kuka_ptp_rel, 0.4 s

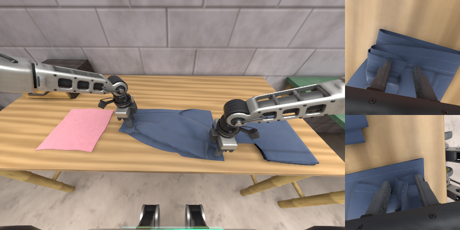R joints 97 46 -125 122 -102 63 -11, 339 -180 831, -1 0 -100, -100 2 1, 46. L joints 98 35 -126 88 -81 58 -42, 482 205 825, 0 0 -100, 100 -2 0, 41. Torso joints 406. Base. Head 0 48. Camera 119 0 1277, 67 0 -74, 0 -100 0

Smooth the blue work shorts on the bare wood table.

R: PTP_REL {A1 -0.03, A2 -0.05, A3 -0.02, A4 -0.08, A5 0.02, A6 -0.04, A7 -0.01}
R: GRIP(39.4)
L: PTP_REL {A1 0.07, A2 0.05, A3 -0.07, A4 0.23, A5 -0.08, A6 -0.02, A7 0.21}
L: GRIP(34.5)
